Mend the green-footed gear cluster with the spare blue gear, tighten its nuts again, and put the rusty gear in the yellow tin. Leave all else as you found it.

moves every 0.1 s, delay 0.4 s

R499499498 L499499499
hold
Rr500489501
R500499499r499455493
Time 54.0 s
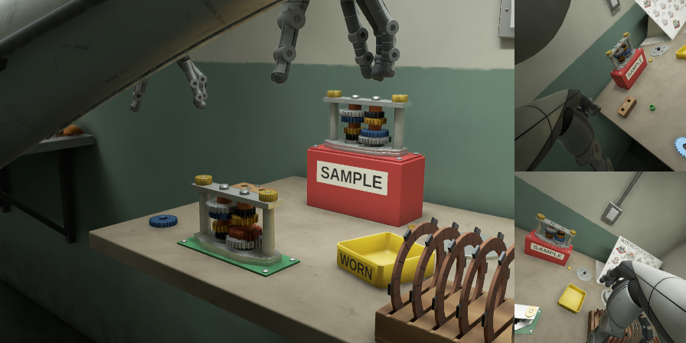C513 R516507412500600500592500539104t509490633i525612635m507613635r489613631e516476320 L456527515500600500408500461104t509510633i525388635m506387635r489387631e361529512

Ri501500500r499437468
Rr500447443
Rr500476450
hold
Rr501500492
Rt500502501i500499500
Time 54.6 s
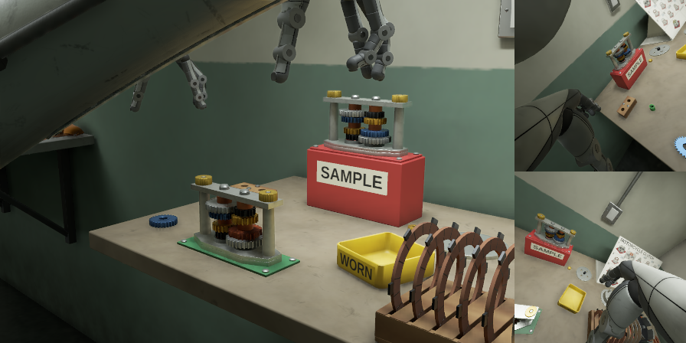C513 R516507412500600500592500539104t509490633i526612635m507613635r488548599e516476320 L456527515500600500408500461104t509510633i525388635m506387635r489387631e361529512

R496502502500501500500t501506501i500496501m500496500r501500499
R490505508500502500500t501509501i500493500m500493500
R486507513500503500500t502510500i500491500m500490500
R485509515500504500500t501507500i500490500m500489500
R484509516501504500500i500490500m500489500
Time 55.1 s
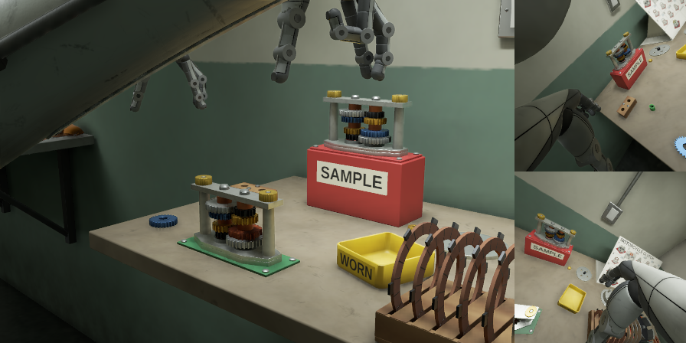C513 R516508413500600500592500539103t509492633i526610635m507612635r489543572e516476321 L456527515500600500408500461104t509510633i525388635m506387635r489387631e361529512

R484509515501503500500t500502499i500489500m500489500 L500498498
R484509515500503500500t501506500i500489500m500489500e493497522
R484509515500503500500t501509500i500489500m500489500e489491521
R484508515500503499500t502510500i500489500m500489500e488491520
R485509515500504500500t502510500i500489500m500489500
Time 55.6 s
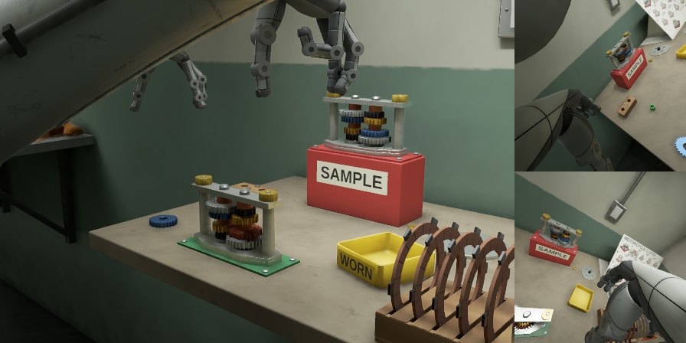C513 R509512421500600500594500533078t511502634i526596636m506597635r489543572e514475330 L456527515500600500408500461104t509510633i525388635m506387635r489387631e361529512

R485509515501504500500t502510500i500495500m500495500
R485509515501503500500t502510500i500496500m500495500
R484509515500503500500t500500499m500499500
R484509515500503500500t500511498i499492498m500492498r500500498
R484509515500503500500t500501500i500499500m500499500r500500499e488500522
